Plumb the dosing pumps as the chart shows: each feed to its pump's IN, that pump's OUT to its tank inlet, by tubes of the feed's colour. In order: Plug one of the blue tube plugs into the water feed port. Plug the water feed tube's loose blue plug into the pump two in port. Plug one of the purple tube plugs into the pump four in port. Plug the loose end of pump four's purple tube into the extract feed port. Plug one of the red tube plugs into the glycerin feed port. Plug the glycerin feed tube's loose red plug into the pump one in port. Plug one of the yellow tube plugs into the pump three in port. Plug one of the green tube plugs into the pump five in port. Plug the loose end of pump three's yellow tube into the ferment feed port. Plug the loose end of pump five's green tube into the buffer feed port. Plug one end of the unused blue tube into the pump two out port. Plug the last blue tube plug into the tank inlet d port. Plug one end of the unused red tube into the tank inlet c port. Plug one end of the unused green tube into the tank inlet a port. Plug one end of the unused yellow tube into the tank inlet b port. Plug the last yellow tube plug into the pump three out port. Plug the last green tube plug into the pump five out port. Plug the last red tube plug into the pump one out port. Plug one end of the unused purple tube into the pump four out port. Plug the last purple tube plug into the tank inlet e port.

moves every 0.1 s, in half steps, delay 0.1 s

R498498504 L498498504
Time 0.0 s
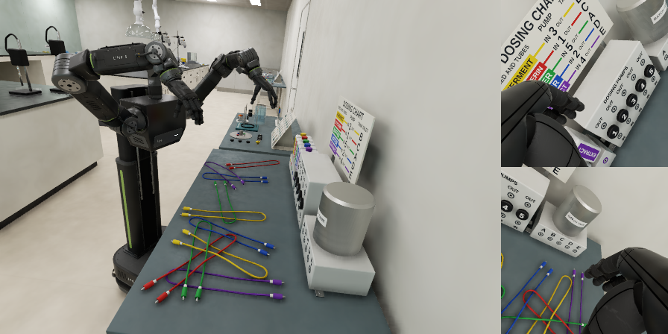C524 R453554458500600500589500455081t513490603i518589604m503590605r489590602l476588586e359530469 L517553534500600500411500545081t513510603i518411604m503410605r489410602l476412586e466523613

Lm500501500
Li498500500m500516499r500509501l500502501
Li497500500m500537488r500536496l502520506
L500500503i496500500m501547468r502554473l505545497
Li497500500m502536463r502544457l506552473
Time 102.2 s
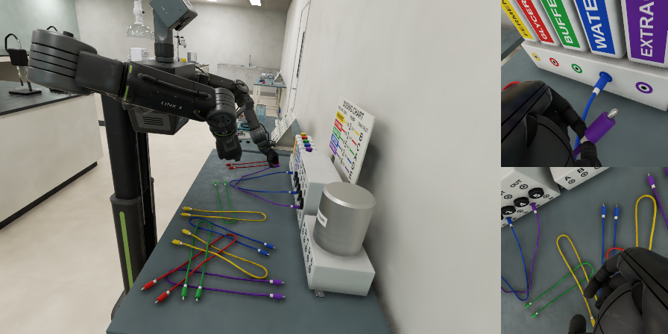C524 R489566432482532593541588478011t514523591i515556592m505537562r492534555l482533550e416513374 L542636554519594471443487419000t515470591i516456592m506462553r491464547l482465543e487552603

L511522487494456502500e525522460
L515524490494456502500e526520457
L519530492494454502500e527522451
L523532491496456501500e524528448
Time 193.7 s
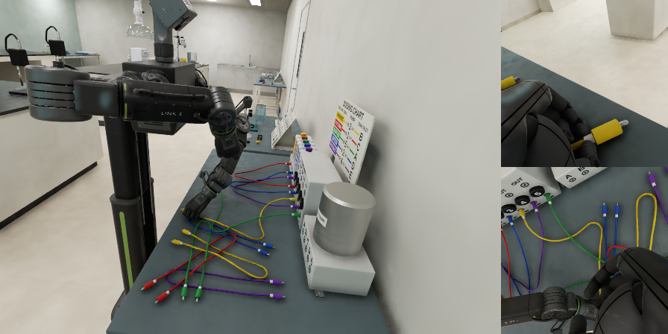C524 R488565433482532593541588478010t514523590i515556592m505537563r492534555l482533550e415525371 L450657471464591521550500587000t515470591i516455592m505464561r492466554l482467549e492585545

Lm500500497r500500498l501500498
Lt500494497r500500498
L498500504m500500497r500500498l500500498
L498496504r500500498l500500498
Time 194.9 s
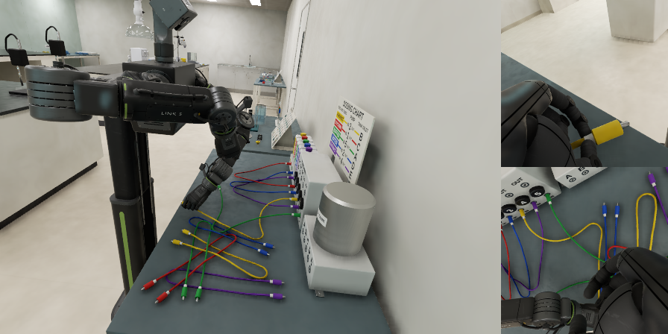C524 R488565433482532593541588478010t514523590i515556592m505537563r492534555l482533550e415525371 L450647471464591521550500587000t515469591i517455592m505463553r492465548l482465543e496579547

L498496501r499499499
L498498501
hold
L501496504t501493497
L510484517
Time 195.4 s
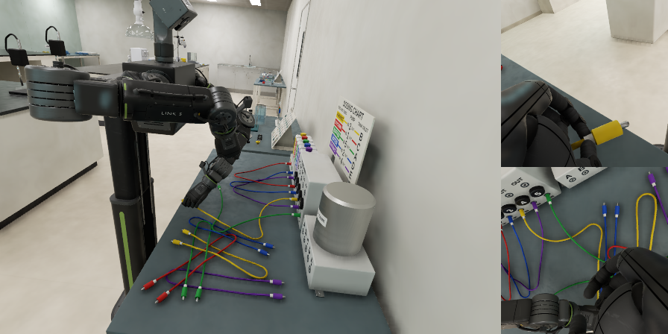C524 R488565433482532593541588478010t514523590i515556592m505537563r492534555l482533550e415525371 L450646471464591521550500587000t515470591i516455592m505463553r491464547l482465543e496579547

L521470537i501508496
L539466565500510500500t500492496i501508495
L553468592502520499500t501491496
L564476607502530499500t501490495i502510494
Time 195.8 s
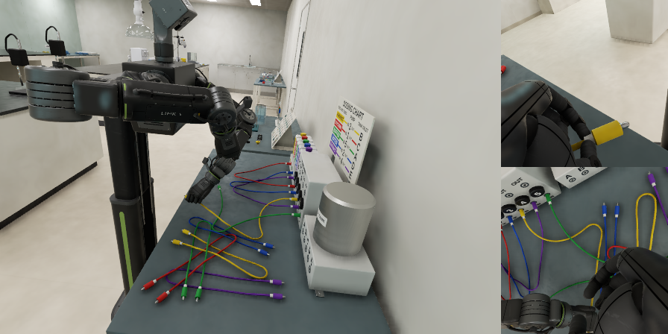C524 R488565433482532593541588478010t514523590i515556592m505537563r492534555l482533550e415525371 L453642476465591521551500586000t515470591i516456592m505463553r491464547l482465543e498576553

L567482614503536498500t501489494i501511493
L568488616503540498500t501488493i501512492
L571490617503542498500t502487493i503512492
L571494617503544498500
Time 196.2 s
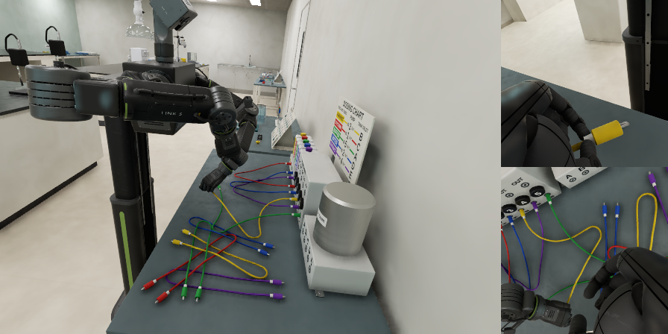C524 R488565433482532593541588478010t514523590i515556592m505537563r492534555l482533550e415525371 L465639495471591528566498575000t515469590i516456592m505463553r491464547l482465543e500569565

L569494618505544497500
L569496618505546497500e507452537
L569496618505546497500e511444526
L570498619503546498500e516434518
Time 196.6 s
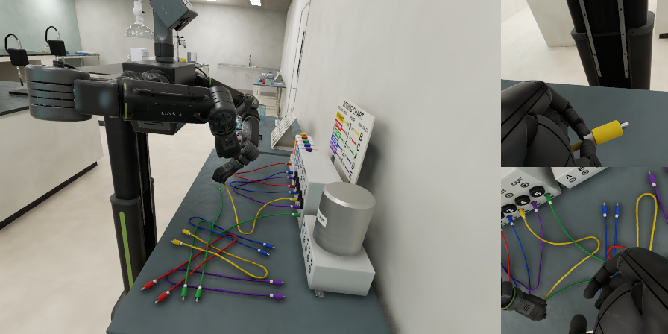C524 R488565433482532593541588478010t514523590i515556592m505537563r492534555l482533550e415525371 L477638515481591536583496556000t515469590i516456592m505463553r491464547l482465543e500563575

L570498619502548496500e515430514
L572498618502548496500e510436515
L572498618504548495500e502452520
L570500619504548495500e501452519
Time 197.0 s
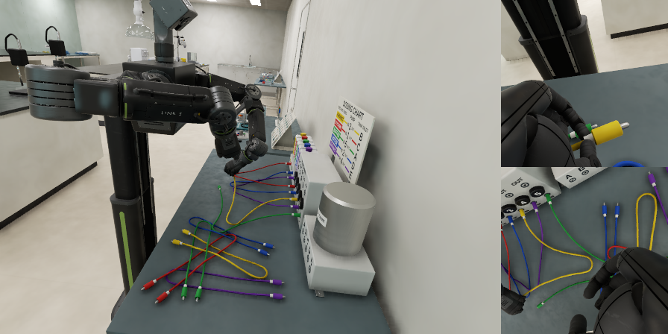C524 R488565433482532593541588478010t514523590i515556592m505537563r492534555l482533550e414525371 L490638535493591540595493531000t515469590i516456592m505463553r491464547l482465543e502552578

L570500619501548494500e502452513
L570500622501548494500
L571498621501548494500
L570500622502548496500
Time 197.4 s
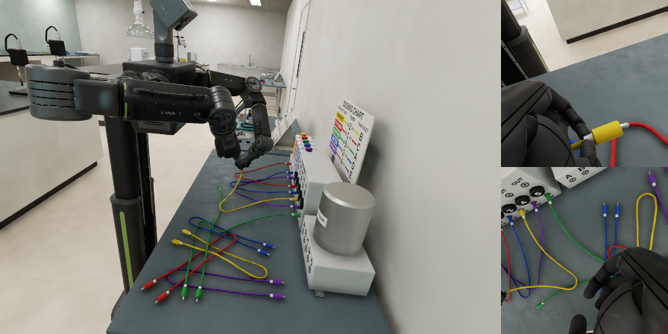C524 R488565433482532593541588478010t514523590i515556592m505537563r492534555l482533550e414525371 L502638555507591540599490504000t515469590i516456592m505463553r491464547l482465543e502544582

L570500622502546496500
L570502622501544494500
L570502622501544494500
L570504622501542494500
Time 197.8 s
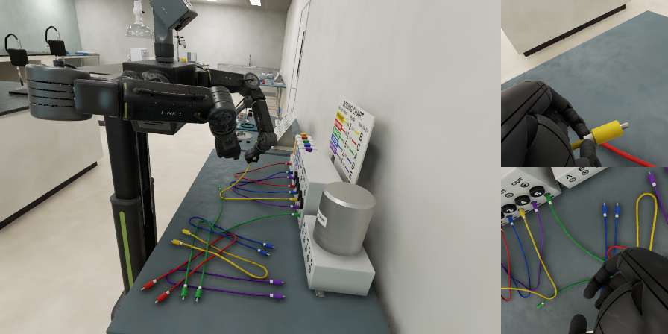C524 R488565433482532593541588478010t514523590i515556592m505537563r492534555l482533550e414525371 L515638575519591536597488478000t515469590i516456592m505463553r491464547l482465543e499541589

L568504623499540496500
L568506623499538496500
L567508624499536496500e472518537
L567512624500528497500e470534534
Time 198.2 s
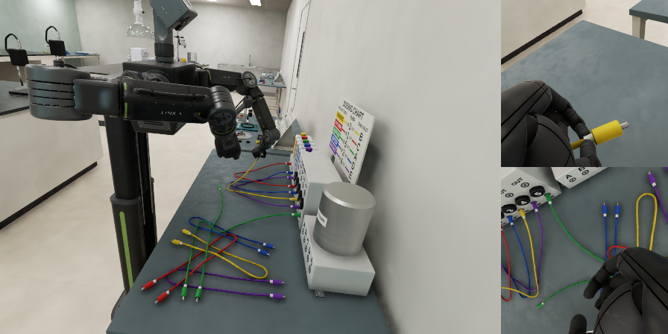C524 R488565433482532593541588478010t514523590i515556592m505537563r492534555l482533550e414525371 L527639595529591530589486456000t515469590i516456592m505463553r491464547l482465543e495540595

L563514622500522497500e473544527
L554514607500520497500e477544519
L544514582499524496500e479536515
L531512547498532494500e478530521
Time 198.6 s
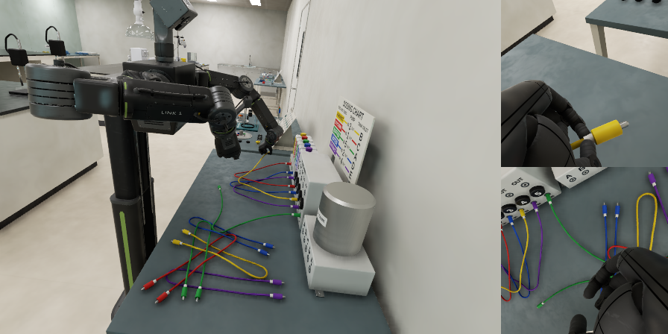C524 R488565433482532593541588478010t514523590i515556592m505537563r492534555l482533550e414525371 L539641615534591524581484444000t515469590i516456592m505463553r491464547l482465543e491547600

L523508518497540492500e473520527
L517506500495546493500e468510530
L517504493497548495500e470506526
L515504490498548497500e476506522
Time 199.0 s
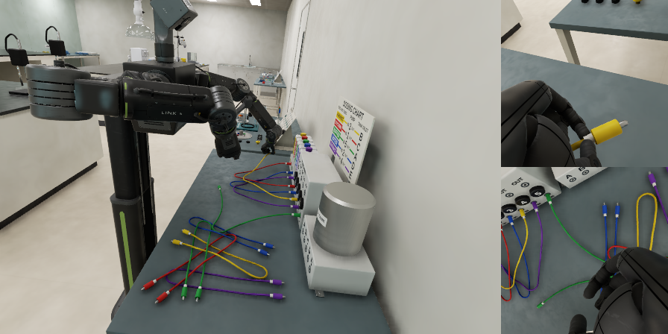C524 R488565433482532593541588478010t514523590i515556592m505537563r492534555l482533550e414525371 L544643620541590514567481428000t515469590i516456592m505463553r491464547l482465543e487550604

L515504487499548498500e486504515
L517506486499548498500e488498511
L517506486499548498500
L517506486499550498500e488504511
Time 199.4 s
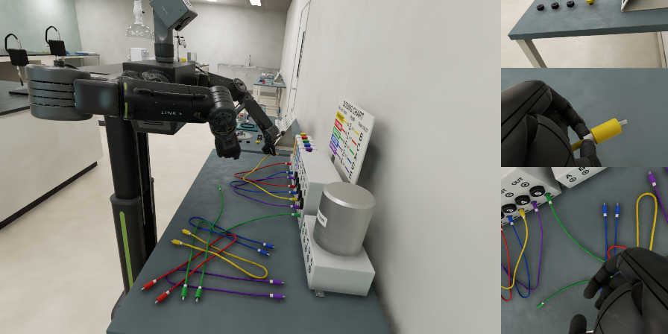C524 R488565433482532593541588478010t514523590i515556592m505537563r492534555l482533550e415525371 L547644618544590501544480413000t515469590i516456592m505463553r491464547l482465543e483551607

L518506487500550500500e485508510
L521506488500548500500
L524506485500546500500
L525506487500542500500
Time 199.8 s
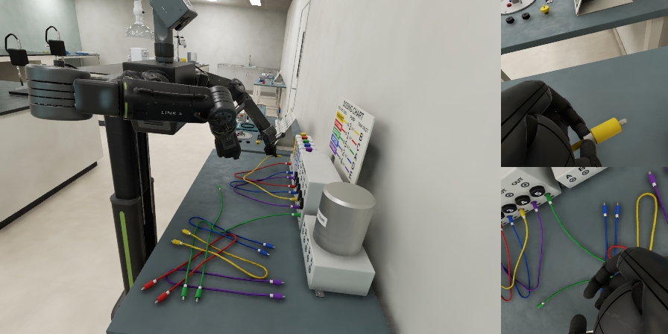C524 R488565433482532593541588478010t514523590i515556592m505537563r492534555l482533550e415525371 L550645615542590488517479404000t515469590i516456592m505463553r491464547l482465543e481552609

L523506488500534500500
L523504491499524498500
L520504493499516498500
L514502495
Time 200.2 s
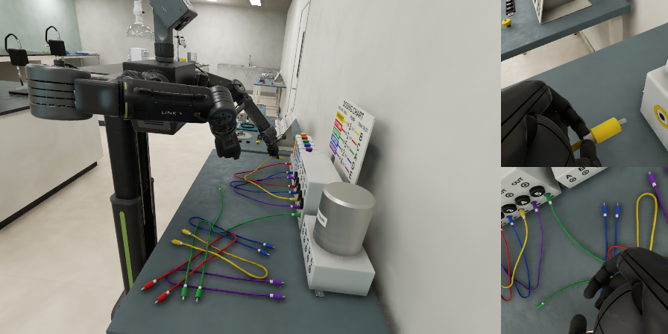C524 R488565433482532593541588478010t514523590i515556592m505537563r492534555l482533550e415525371 L555647612538590479496479402000t515469590i516456592m505463553r491464547l482465543e482553608

hold
hold
hold
hold
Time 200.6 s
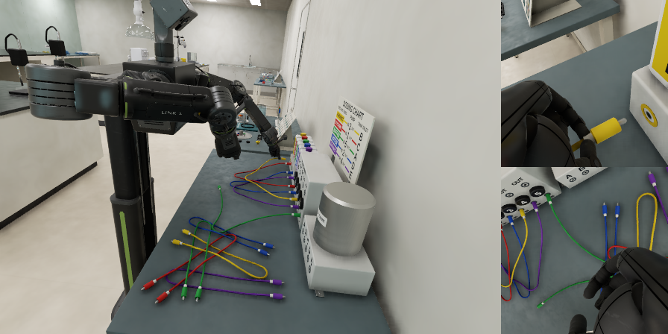C524 R488565433482532593541588478010t514523590i515556592m505537563r492534555l482533550e415525371 L557647612538590478492479403000t515469590i516456592m505463553r491464547l482465543e483553607

L505498497
L513496491
L516496488
L513496491
L508498494
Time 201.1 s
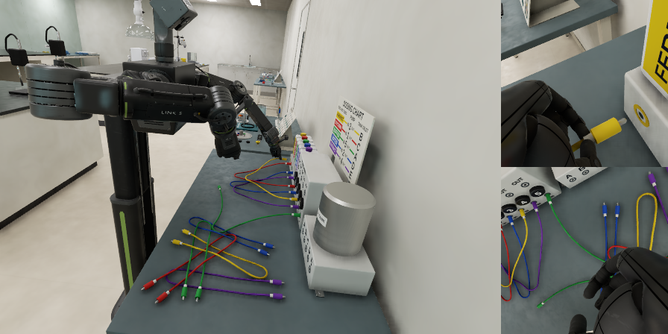C524 R488565433482532593541588478010t514523590i515556592m505537563r492534555l482533550e415525371 L559647611538590478493479403000t515469590i516456592m505463553r491464547l482465543e484554606

hold
L500498500
hold
hold
L500496500
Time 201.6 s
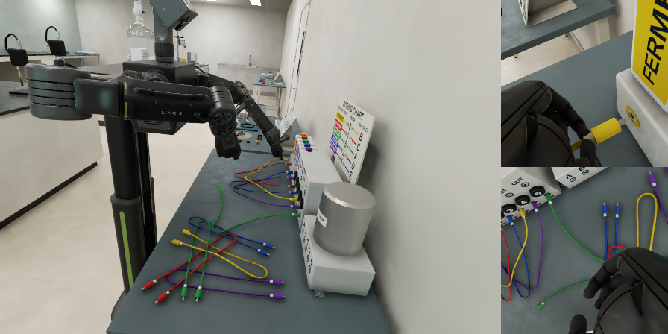C524 R488565433482532593541588478010t514523590i515556592m505537563r492534555l482533550e414525371 L560647610538590478493479403000t515469590i516456592m505463553r491464547l482465543e485554605

hold
L503496500
L506498501
L510500500
L512500499502500499500
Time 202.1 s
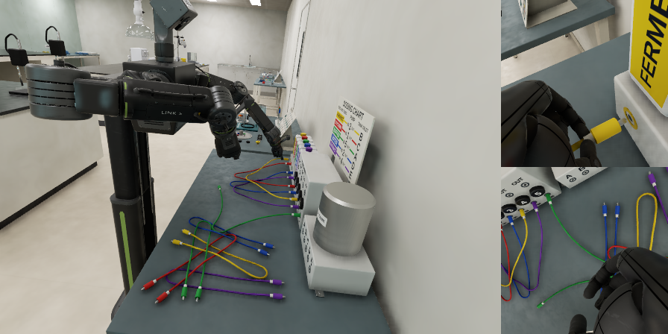C524 R488565433482532593541588478010t514523590i515556592m505537563r492534555l482533550e415525371 L561647610538590478493479403000t515469590i516456592m505463553r491464547l482465543e485554604

L514502500
L516502501500500497500
L517502500
L519500496
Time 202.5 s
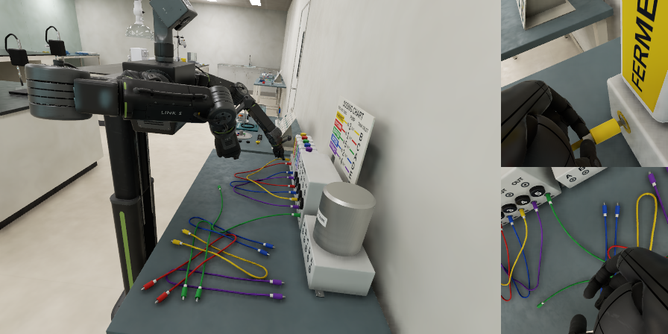C524 R488565433482532593541588478010t514523590i515556592m505537563r492534555l482533550e415525371 L563647610539590478493480402000t515469590i516456592m505463553r491464547l482465543e487555602

L523500494
L526500491
L529498492
L524500493
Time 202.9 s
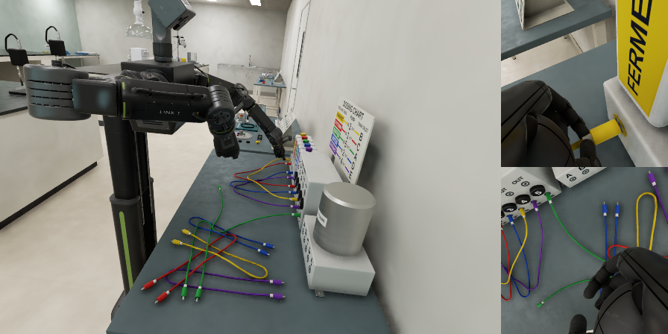C524 R487565433482532593542588478010t514523590i515556592m505537563r492534555l482533550e415525371 L564647610539589478493479402000t515469590i516456592m505463553r491464547l482465543e488556600

hold
hold
hold
hold
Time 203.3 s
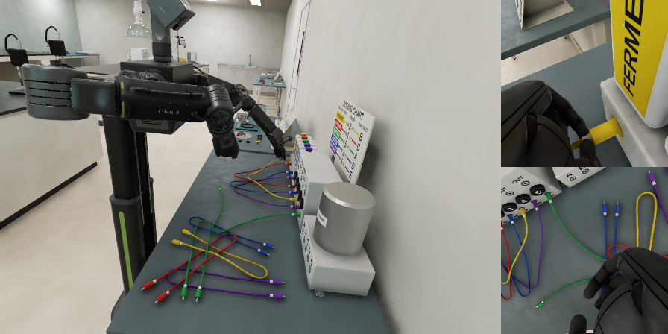C524 R487564433482532593542588478010t514523590i515556592m505537563r492534555l482533550e415525371 L564647610539589479493480402000t515469590i516455592m505463553r491464547l482465543e488557599

L514498495
L504498499
L500498500
L496498501
Lt501493496i502507495m500500502r500500501l500500501
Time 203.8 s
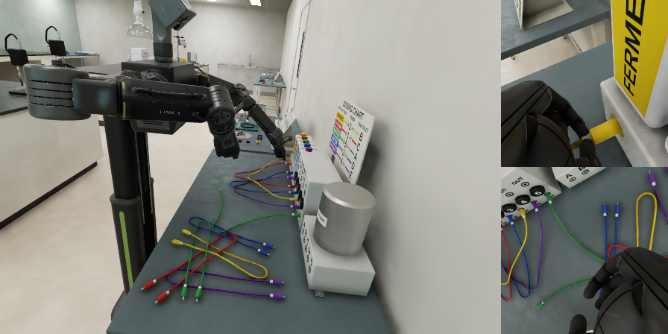C524 R488565433482532593541588478010t514523590i515556592m505537563r492534555l482533550e415525371 L564647610540589478492480402000t515469590i516455592m505463553r491464547l482465543e488556601

Lt500502499i500497498m500501506r500502505l500501503
Lt500508500i499490500l501502506
Lt499509501i497488501m500501507r500501507
Li497491501m500500505
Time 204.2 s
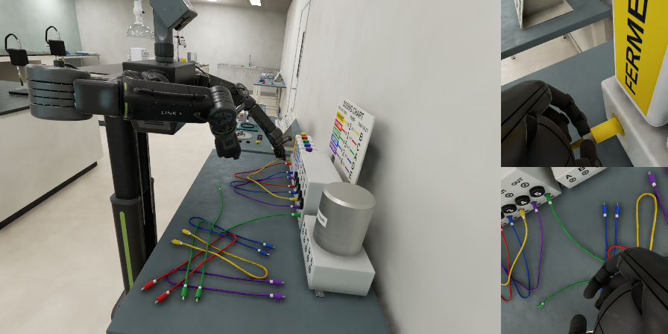C524 R488565433482532593541588478010t514523590i515556592m505537563r492534555l482533550e415525371 L564647610539589478492479402001t515471590i517452591m505464557r491466551l482466546e487556601

Li498497500
Lt500501500l500500501
Li500501500
Lt500499500
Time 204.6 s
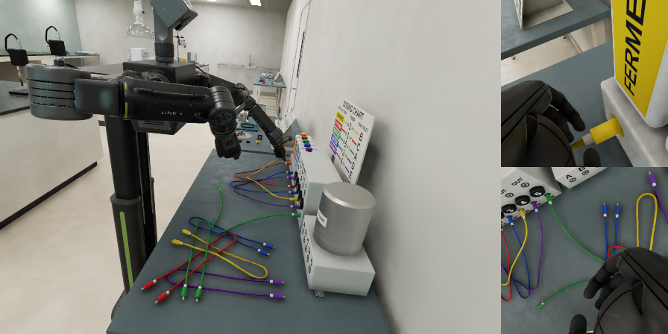C524 R488565433482532593541588478010t514523590i515556592m505537563r492534555l482533550e414525371 L564647610539589478492479402011t515478591i514444592m505464562r491466555l482467549e487556602

L493496500
L476484500
L457468499498502501500
L441440493492508499500
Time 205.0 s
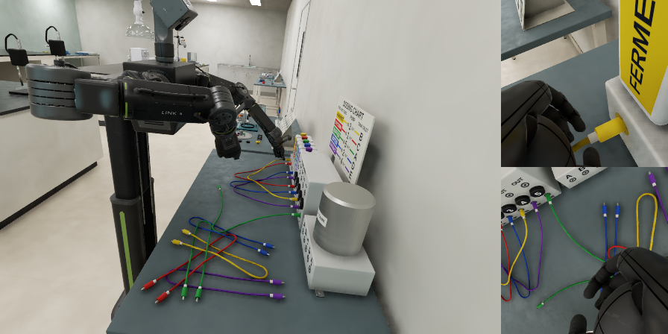C524 R489565433482532593541588478010t514523590i515556592m505537563r492534555l482533550e414525371 L562646610539589478492479402010t515477591i514444592m505464562r491466555l482467550e486555603

L434416483485516496500
L437400471478524493500
L448396461474530494500
L458398454469534495500
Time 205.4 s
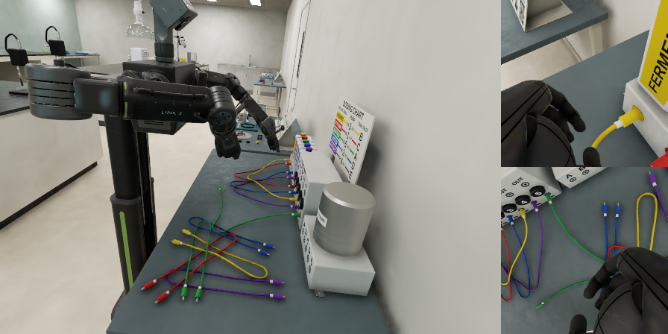C524 R488565433482532593541588478010t514523590i515556592m505537563r492534555l482533550e414525371 L552632607539586467483472406010t515477591i514444592m505464562r491466555l482467550e474546615

L464402450466534497500
L464406447466536500500
L463410445466536500500
L461412445465534503500
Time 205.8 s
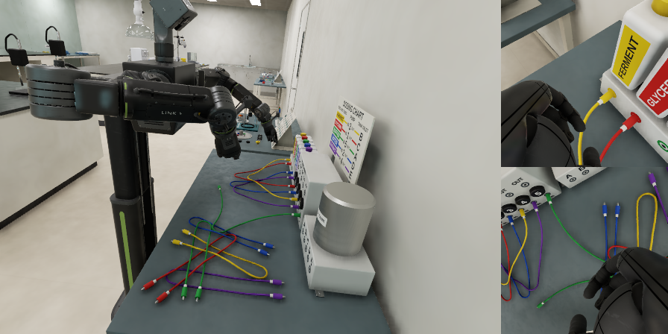C524 R488565433482532593541588478010t514523590i515556592m505537563r492534555l482533550e415525371 L546616597531578445465456418010t515477591i514444592m505464562r491466555l482467550e460540623

L455414444466534504500
L448414441466534507500
L443416437465534510500
L435418436467534512500
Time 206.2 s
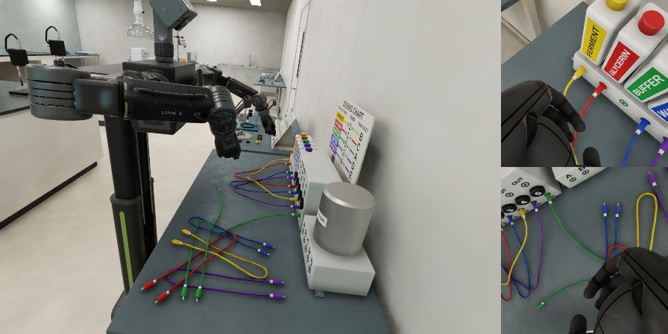C524 R488565433482532593541588478010t514523590i515556592m505537563r492534555l482533550e415525371 L537601587517566427452440435010t515477591i514444592m505464562r491466555l482467550e450538626

L429420435468534513500
L424420434470534516500
L421420434471532518500
L418424433472532520500
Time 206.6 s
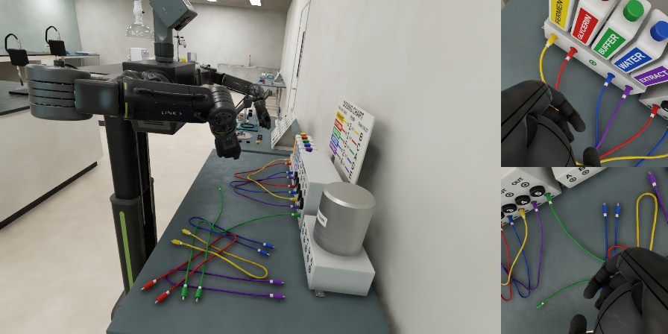C524 R488565433482532593541588478010t514523590i515556592m505537563r492534555l482533550e415525371 L525587576497552415448427457010t515477591i514444592m505464562r491466555l482467550e443537628

L414426434475530520500
L412428435478528521500
L411430438481526521500
L421438444486520518500e486506500
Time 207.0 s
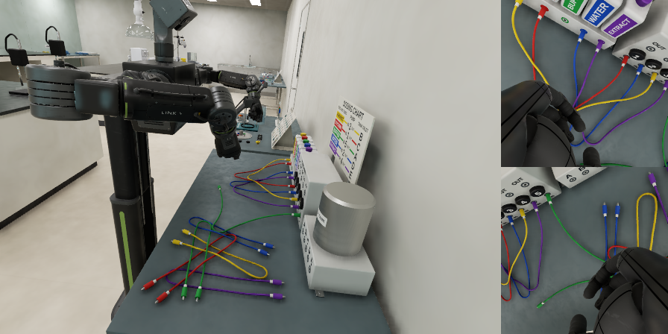C524 R488565433482532593541588478010t514523590i515556592m505537563r492534555l482533550e415525371 L510575564478539411451416476010t515477591i514444592m505464562r491466555l482467550e439537628

L432450453489514513500e487508499
L448462466e489508498
L463474475e489504498
L478484486e493502497
